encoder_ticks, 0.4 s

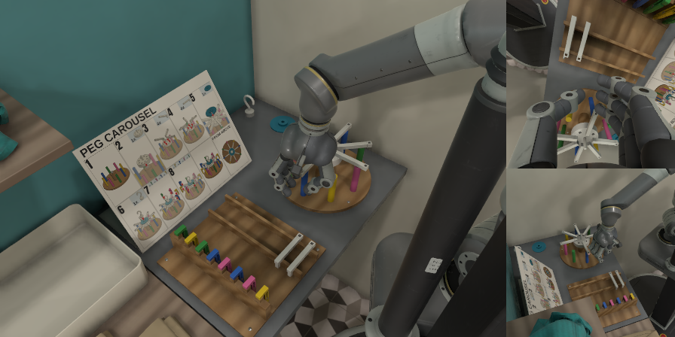R joints -42 -1 20 128 -12 55 -32, 236 362 165, 2 11 -99, 19 98 11, 18, tips 0 -22 176, 30 19 178, 0 20 178, -30 19 178. Torso joints 679. Base. Camera -388 292 847, 68 20 -71, 24 -97 -4
1566,2038,2281,3500,1911,2675,1682,18,0,-22,176,30,19,178,0,20,178,-30,19,178,679,0,0,2048

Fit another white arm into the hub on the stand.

1512,2052,2360,3571,1900,2577,2009,18,0,-21,176,30,19,178,0,19,178,-30,20,178,679,0,0,2048
